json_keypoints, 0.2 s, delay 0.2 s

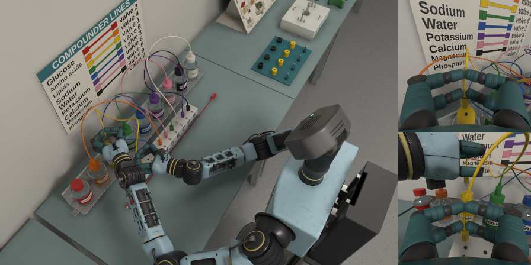R 614 117 137, 98 22 -3, 22 -98 0, 0, tips 19 -6 109, 19 7 109, -19 9 108, -19 -9 109. L 728 128 217, 90 -43 -4, -43 -90 -2, 0, tips 19 6 109, 19 -7 109, -19 -9 109, -19 9 109. Base. Camera 73 569 1281, 29 -48 -83, -85 -53 1
{"right": {"points": [496.7, 91.3, 141.6, 611.6, 127.1, 137.4, 616.0, 107.6, 137.5], "thumb": [18.6, -5.8, 108.8], "index": [18.6, 7.2, 108.7], "middle": [-18.6, 8.5, 108.4], "ring": [-18.6, -9.1, 109.0]}, "left": {"points": [620.0, 179.9, 221.7, 723.7, 118.9, 216.6, 732.4, 136.9, 216.9], "thumb": [18.6, 6.1, 108.8], "index": [18.6, -7.1, 109.1], "middle": [-18.6, -8.8, 109.0], "ring": [-18.6, 9.1, 108.9]}, "base": [0.0, 0.0, 0.000]}

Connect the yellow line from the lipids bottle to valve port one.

{"right": {"points": [496.9, 88.6, 141.9, 611.8, 124.4, 137.7, 616.1, 104.9, 137.8], "thumb": [18.6, -2.2, 106.1], "index": [18.6, 2.7, 105.5], "middle": [-18.6, 4.9, 106.2], "ring": [-18.6, -4.6, 105.8]}, "left": {"points": [619.3, 178.5, 221.8, 723.0, 117.5, 216.7, 731.7, 135.6, 217.0], "thumb": [18.6, 2.9, 106.6], "index": [18.6, -2.3, 105.8], "middle": [-18.6, -3.8, 105.6], "ring": [-18.6, 4.1, 105.4]}, "base": [0.0, -0.2, 0.000]}
